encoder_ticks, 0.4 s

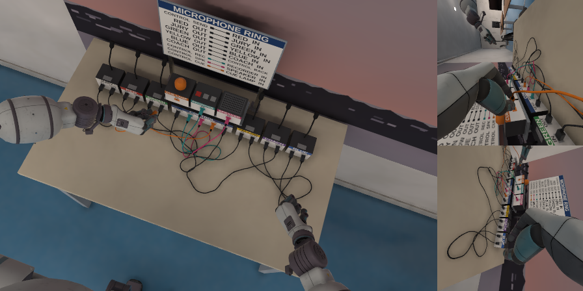R joints 123 94 -136 127 30 -23 -7, 561 -441 214, 62 -35 -70, 49 87 0, 11, tips 21 35 153, 23 80 155, 9 54 92. L joints 91 59 -108 102 -8 14 18, 710 167 173, 76 -30 -58, 30 95 -10, 0, tips 19 -43 153, 24 -70 155, 9 -56 78. Torso joints 547. Base. Camera 218 -181 1477, 34 5 -94, 34 -94 7
3450,3117,504,3493,2394,1782,1963,11,21,35,153,23,80,155,9,54,92,3088,2723,817,3212,1955,2210,2250,0,19,-43,153,24,-70,155,9,-56,78,547,0,0,2048

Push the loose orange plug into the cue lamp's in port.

3450,3117,504,3494,2394,1782,1963,11,21,36,153,23,80,155,9,54,92,3037,2647,871,3220,1987,1987,2269,0,23,-62,147,27,-52,149,9,-56,79,547,0,0,2048
